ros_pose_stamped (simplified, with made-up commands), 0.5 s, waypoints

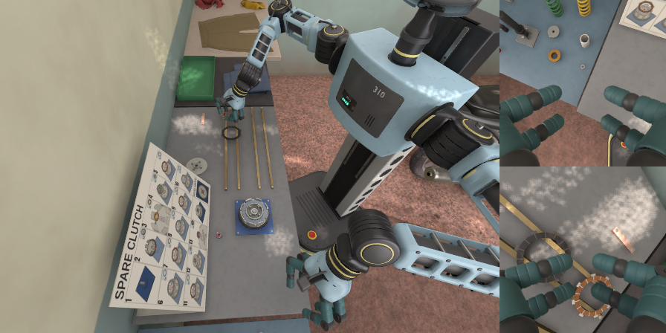R 418 -352 777, 41 -16 -90, 37 -87 32, 18, tips 19 -17 109, 19 17 109, -19 17 109, -19 -17 110. L 511 348 895, 45 11 -89, 1 -99 -12, 41, tips 19 28 113, 19 -28 113, -19 -28 113, -19 28 113. Base. Camera 653 348 1450, -27 -52 -81, -91 42 4
right_pose: {position: {x: 0.4185, y: -0.3521, z: 0.7766}, orientation: {x: 0.949, y: 0.218, z: 0.188, w: 0.128}}
right_gripper: {position: 0.0176}
right_thumb: {thumb_x: 0.0186, thumb_y: -0.0170, thumb_z: 0.1091}
right_index: {index_x: 0.0186, index_y: 0.0169, index_z: 0.1092}
right_middle: {middle_x: -0.0186, middle_y: 0.0166, middle_z: 0.1091}
right_ring: {ring_x: -0.0186, ring_y: -0.0168, ring_z: 0.1095}
left_pose: {position: {x: 0.5114, y: 0.3477, z: 0.8946}, orientation: {x: -0.971, y: 0.008, z: -0.231, w: 0.061}}
left_gripper: {position: 0.0407}
left_thumb: {thumb_x: 0.0185, thumb_y: 0.0284, thumb_z: 0.1126}
left_index: {index_x: 0.0186, index_y: -0.0285, index_z: 0.1131}
left_middle: {middle_x: -0.0186, middle_y: -0.0284, middle_z: 0.1126}
left_ring: {ring_x: -0.0186, ring_y: 0.0283, ring_z: 0.1126}
base: {forward: 0.0000, left: 0.0000, turn_left: 0.000}

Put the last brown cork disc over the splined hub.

right_pose: {position: {x: 0.3704, y: -0.4460, z: 0.7486}, orientation: {x: 0.946, y: 0.226, z: 0.153, w: 0.175}}
right_thumb: {thumb_x: 0.0186, thumb_y: -0.0170, thumb_z: 0.1090}
right_index: {index_x: 0.0186, index_y: 0.0162, index_z: 0.1093}
right_middle: {middle_x: -0.0186, middle_y: 0.0169, middle_z: 0.1095}
right_ring: {ring_x: -0.0186, ring_y: -0.0169, ring_z: 0.1094}
left_pose: {position: {x: 0.5114, y: 0.3475, z: 0.8947}, orientation: {x: -0.971, y: 0.008, z: -0.231, w: 0.061}}
left_gripper: {position: 0.0406}
left_thumb: {thumb_x: 0.0185, thumb_y: 0.0288, thumb_z: 0.1126}
left_index: {index_x: 0.0186, index_y: -0.0287, index_z: 0.1131}
left_middle: {middle_x: -0.0186, middle_y: -0.0290, middle_z: 0.1126}
left_ring: {ring_x: -0.0186, ring_y: 0.0283, ring_z: 0.1125}
base: {forward: 0.0001, left: 0.0001, turn_left: 0.000}
